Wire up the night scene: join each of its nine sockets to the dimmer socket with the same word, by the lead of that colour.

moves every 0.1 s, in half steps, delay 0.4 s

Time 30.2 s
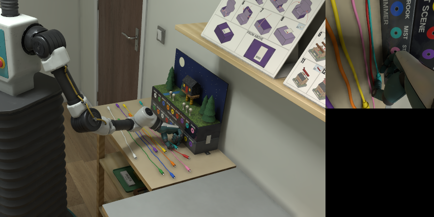C528 R538765651549571450571500571009t518530607i518564608m506543574r490540566l478539560e439710608

Ri501495500
Rt500499500i500497500
Rt501500499i500497499l501500499
Rt501504497i501495497m500500498r500500498l501501498
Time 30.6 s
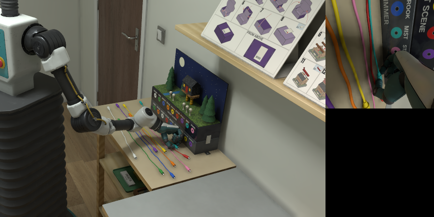C528 R538766651549572450571500571003t517534606i518560608m506543574r490540566l478539560e438710608

Rt501507497i501493497m500500497r500500497l501500497
Ri501494497m500500497r500500497l501500497
Rm500500497r500500497
R498498501t501507497i501494497m500500497r500500497l500500498
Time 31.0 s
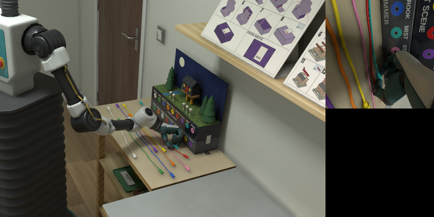C528 R538765651549571450571500571002t517533606i518557608m506543574r490540566l479539559e438710608

Rm500500497r500500497l500500498
Rm500500497r500500497l500500498
hold
Rt501506497i501495497
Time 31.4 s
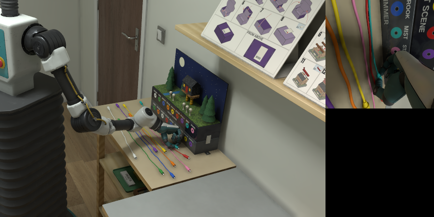C528 R538765651549571450571500571001t517534606i519556608m506543570r490540562l479539556e438710608

Rt500503498i500499498m500500502r500500502l500500502
Rt500499500i499504500m500500505r500500504l500501504
Rt500497500i499506500m500500504r500499504l500500504
Rr500500502l500500503
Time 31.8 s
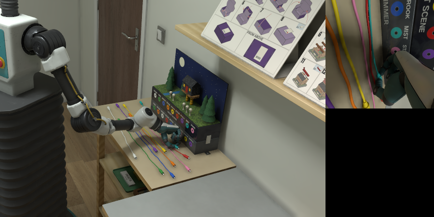C528 R538765651549571450571500571001t517534606i519556608m506543566r490540559l479539554e438710608

Rm500500502r500500502
Rm500500502l500500502
R498498501t501499501m500500502r500500502
Rt501504500i501495500m500501502
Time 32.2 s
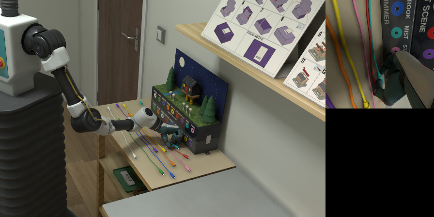C528 R538766651549572450571500571005t517532606i518561608m507543570r491539563l479539558e438710608

hold
Rt500504500i500495500
Rt500503500i500495500
Rt500500499i500498499
Rt501503498i501496498m500500498r499501499l501500498
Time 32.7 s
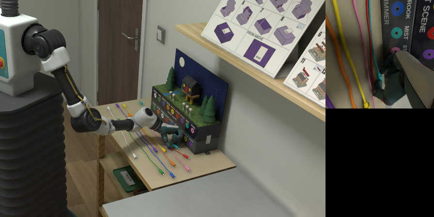C528 R538766651549571450571500571004t517533606i518560608m507543573r491540565l478539560e438710608

Rt501506496i501493496m500500497r500500497
Rt501506497m500500497r500500497l501500497
Rm500500497r500500497
Rt501504498i501496498m500500497r500500497l500500498
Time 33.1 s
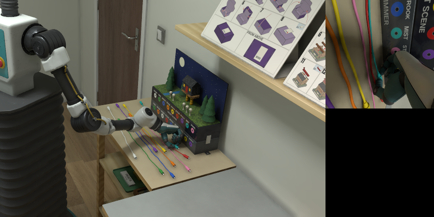C528 R538766651549571451571500571002t517534606i518558608m507544574r491540565l478539560e438710608

Rt501503499i501497499m500500497r500500497l500500498
Rm500500497r500501498l500500498
Rl500501498
R498496501t501504498i501495498m500500498r499501499
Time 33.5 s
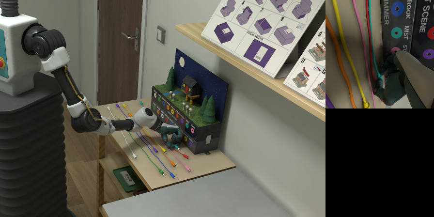C528 R538766651549571450571500571001t517534606i518557607m507544570r490540562l479539556e438710608

R495482504500496500500t501505498m500501498r499501498l500501498
R493462509500488500500t501506497i501494497m500501498
R491444514500468500500t501504498i500496498r500501498l500501498
R488440518500450500500t500503499i499497499r500501500l501500500
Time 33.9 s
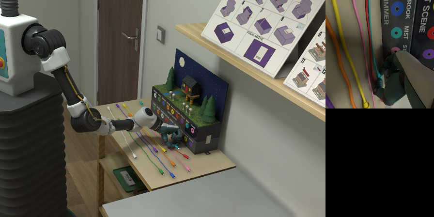C528 R538766651549571450571500571001t517534606i519557608m507544566r490541559l479540554e438710608

R483444522500438500500i500497499m500499501
R480452525500434500500t500504498
R477460528501434502500i501496498
R474468532501434502500t501505498i501495498m500500499r500501499
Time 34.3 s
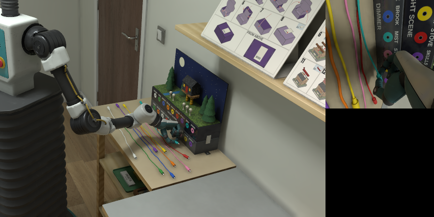C528 R537759653556572458560500580002t518534606i519557608m507545564r490542557l478541552e439709603

R472480534501440502500t501506497i501495497m500501499l500501499
R472488532500444500500i501494497m500501498
R476496533500448500500t501507497r500501499
R480504531501452502500l500500499
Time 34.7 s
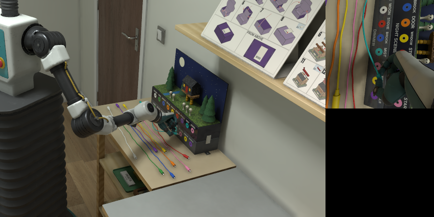C528 R534750659568572486520500598001t517534606i519557608m507544565r490542558l479541553e443701587

R483510532501454502500
R491520531501458502500
R501530532500462500500
R505534530501474502500
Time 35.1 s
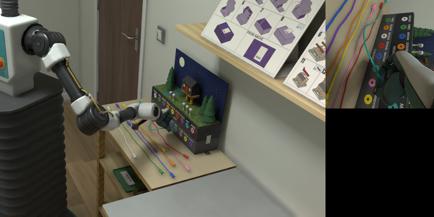C528 R529749666569572512483500599002t517534606i519557608m507545563r490543557l478542552e449693581

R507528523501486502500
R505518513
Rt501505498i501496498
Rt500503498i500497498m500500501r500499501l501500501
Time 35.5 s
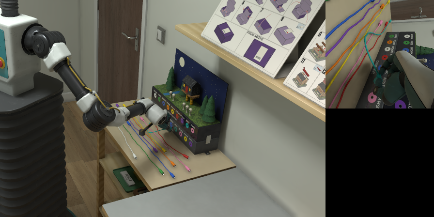C528 R529754673563572529457500591002t517534607i519557608m507545563r490543556l478542551e454691585

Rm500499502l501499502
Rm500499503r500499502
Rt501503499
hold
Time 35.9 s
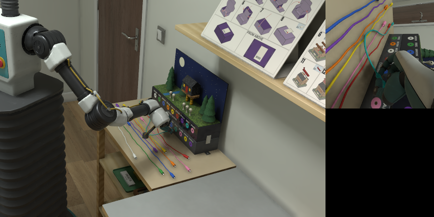C528 R530758675561572532454499589001t517534607i519557608m507545563r490543556l478542551e455694592

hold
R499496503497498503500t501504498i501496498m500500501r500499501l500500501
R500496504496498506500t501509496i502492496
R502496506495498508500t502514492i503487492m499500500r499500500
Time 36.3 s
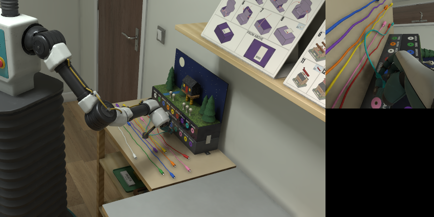C528 R530758675561572532454499589001t517534606i518557608m507544566r490542558l479541553e455694592

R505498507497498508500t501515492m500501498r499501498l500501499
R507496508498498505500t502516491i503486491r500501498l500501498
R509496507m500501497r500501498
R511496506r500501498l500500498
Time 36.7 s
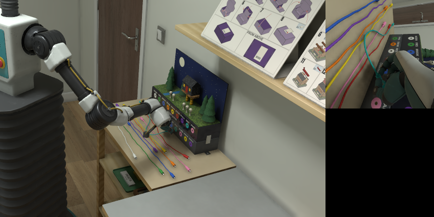C528 R530758675559575531453500588001t518534606i519556608m507544567r490541559l478541554e455694593

R512496508
hold
hold
Rt502519489i504484490
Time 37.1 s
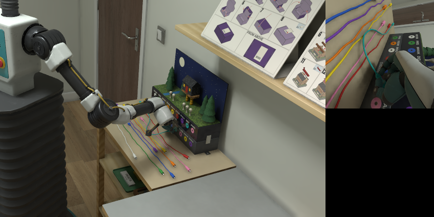C528 R532758677556577531452499588001t517534607i519556608m506545564r490543557l478542552e457694596

Rt502522486i504482488
Rt503524483i505480485
Rt503527480i505478482
Rt504529477i506475479
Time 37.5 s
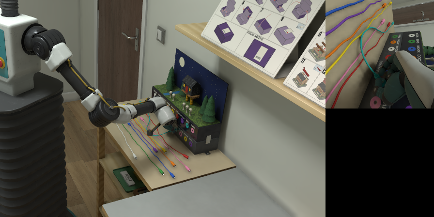C528 R533758677556577531452499588001t518534607i519556607m506545563r490543556l478541551e457695599

R501494504498502501500t504530476i506474478
R502490506496506506500
R503488507496508506500
hold
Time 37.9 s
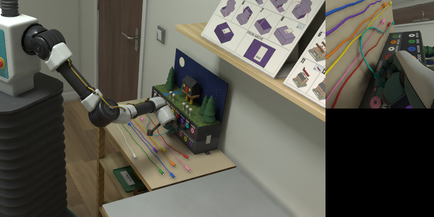C528 R533758677556577531452499588001t518535607i519556608m506545563r490543556l478541551e457695599

R503494507
R505496509
R508494510
R508494510
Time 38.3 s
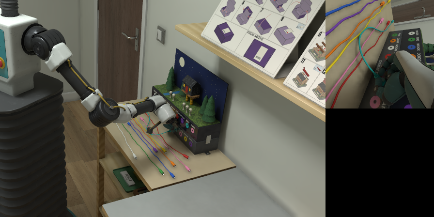C528 R533757677554580527456500590000t518535607i519556608m506545563r490543556l478541551e457695599

R508494510
R508494510
R510494509
hold
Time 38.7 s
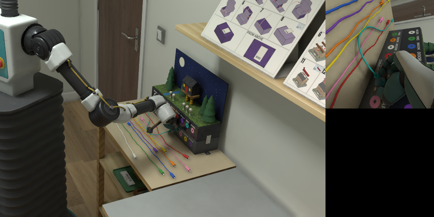C528 R534757677554580527456500590000t518535607i519556608m506545563r490543556l478541551e457695600

hold
R504494505
R499494503t502524483i504479485
R499494503500500500500t501509495i502492496
Rt500499500i500501500
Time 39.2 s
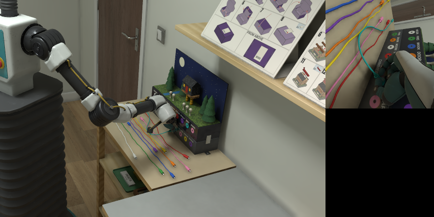C528 R534757677554580527456500590000t518535607i519556608m506545563r490543556l478541551e458695601

Rt500497500i499503500
Rt500495500i499506500
Rt499493500i498509500m500499505r500498503l501498503
Rm500500506r500498506l501498506
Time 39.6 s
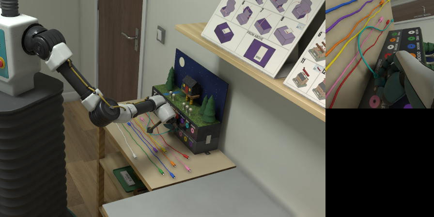C528 R534757677554579527456500590000t519535608i520556608m506545563r490543556l478541551e458695599

Rt499498499m500500506r500498506
R498494501i500501500m500500506r500500502l500500509
R493484498m500499505r500500502l500500508
R486470491499502503500t500501500r500500502
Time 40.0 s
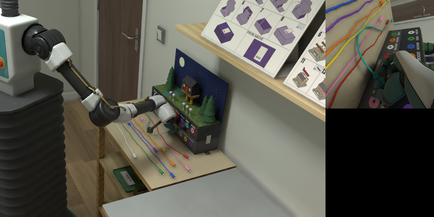C528 R534757677555579527456500590010t518529607i518563608m506544566r490542558l479540552e458695599

R476458477500512504500l499501504
R465456464498522507500t499494500i499506500m500500501r500500502l500500499
R459462460499532509500t498484505i498517506r500500502
R459470460500536511500t498481513i497524516l501499497
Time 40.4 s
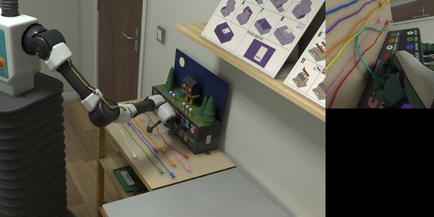C528 R533756677555579527456499590011t517528606i518565608m506544573r490541563l479539561e458694598

R463480465501540513500t499475516i499533514l500500498
R464484467501542513500t502473510
R467488470501544513500t501482503
R469490469501544513500t499491499
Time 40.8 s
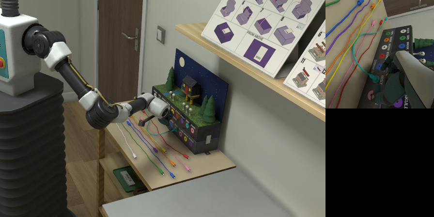C528 R527748670554582518471498596027t516518610i516577613m506544574r490541565l479539561e457687584

R472494472498544511500
R473494474498544511500
R474494476499544513500
R474494476501544513500
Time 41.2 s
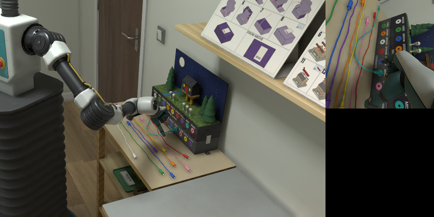C528 R520746662550586503499497600069t517490624i515604624m506544574r490541566l478539560e454682575

R476494477501544513500
R477496479498544511500
R478494481498542511500
R478494483499542513500
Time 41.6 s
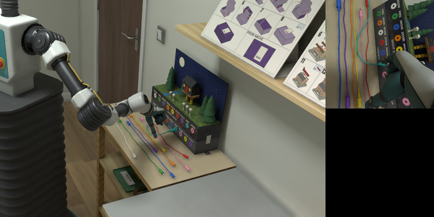C528 R514745656541590489528499596070t515488623i516604624m506544574r490541566l478539560e452681571

R479494480499542513500
R480496482499542513500
R482498481498542511500
R484500480498542511500
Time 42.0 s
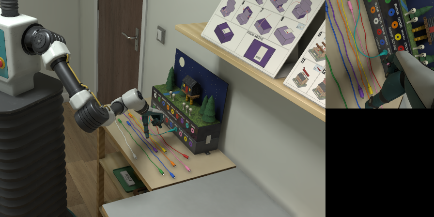C528 R509745652529593478555502584070t515488623i516604624m506544574r490541566l478539560e450682570

R487504477498542511500
R488508475498542511500
R492516473499532509500
R497524471500520506500
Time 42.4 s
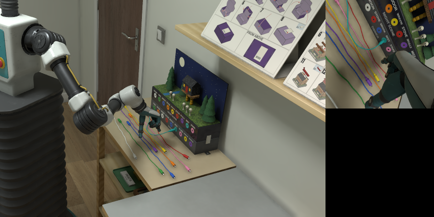C528 R505745647514595472576508564070t515488623i516604624m506544574r490541566l478539560e448685571

R501526474499508503500
R502520484
R500510494
R500502500
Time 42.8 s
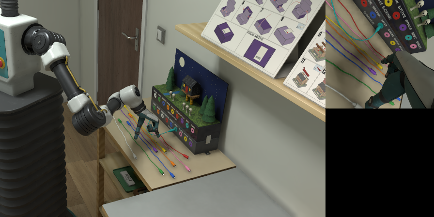C528 R503747642500595470589514544070t515488623i516604624m506544574r490541566l478539560e447688573

hold
hold
hold
hold
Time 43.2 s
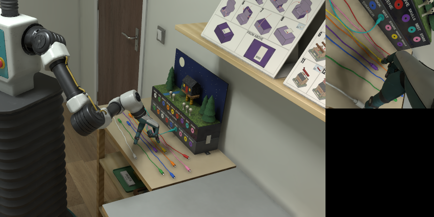C528 R503751638498595470590515542070t515488623i516604624m506544574r490541566l478539560e446687571

R499498503
R500498504
hold
R500498504
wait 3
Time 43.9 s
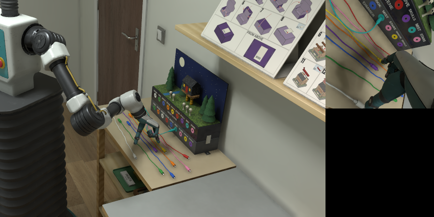C528 R503751639498595470590515542070t515488623i516604624m506544574r490541566l478539560e446688572

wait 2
R499522503
R499544503
R497546503
R498530501
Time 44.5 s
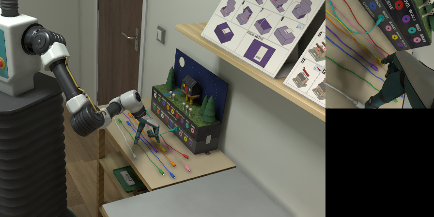C528 R503751639498595470590515542070t515488623i516604624m506544574r490541566l478539560e445688572

R495514498
R488504496
R480500493
R475498490
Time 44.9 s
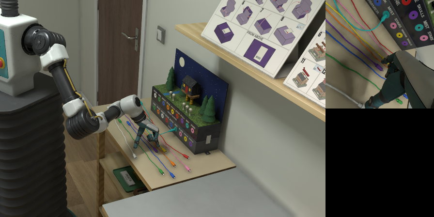C528 R503758639498595470590515542070t515488623i516604624m506544574r490541566l478539560e440695575

R477498490
R483494494
R493482498
R503466503
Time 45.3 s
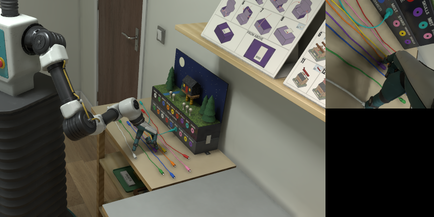C528 R501760638498595470590515542070t515488623i516604624m506544574r490541566l478539560e437696575

R511442506
R512428508
R507444508
R502474506
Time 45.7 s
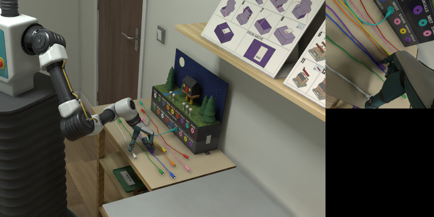C528 R498759636498595470590515542070t515488623i516604624m506544574r490541566l478539560e437694572

hold
hold
hold
hold
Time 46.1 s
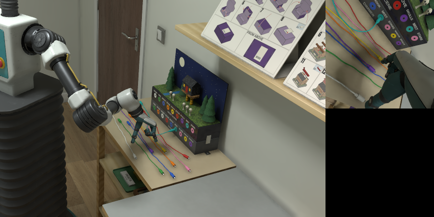C528 R500748637499595470590514542070t515488623i516604624m506544574r490541566l478539560e450679568

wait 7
R506484510497500499500
R516468520496498495500t500510501i499495501
R523458526489494487500t500516500i499488501
R523458526482492481500t500515497i500489500
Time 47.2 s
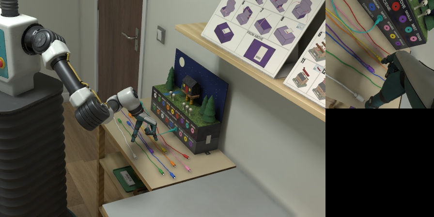C528 R500748637498595470590515542070t515488623i516604624m506544574r490541566l478539560e450679568

R517464521483494483500t500512491i500493498
R511472517487496488500t501512484i500491488
R505484509493498492500t501511486i501488482
Rt500511491i501490485
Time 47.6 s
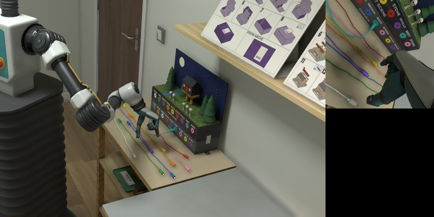C528 R504742640504594465589512543053t515501624i515594626m506544574r490541566l478539560e451681570

R500498500t500510497i501491493
Rt501510499i501490499
Rt501504500i501497499
Rt500497500i500497500
